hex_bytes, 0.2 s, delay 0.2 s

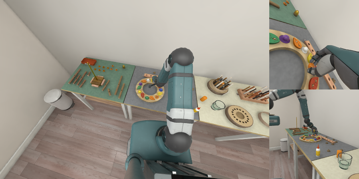R 210 806 585, 13 98 13, -10 -11 99, 17, tips 15 30 125, 24 62 125, 6 63 126. Base. Camera 873, 0 85 53, 100 0 0

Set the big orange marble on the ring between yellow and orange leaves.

8125D67CB7AE76078EFB0800800800800800800800800800800800800
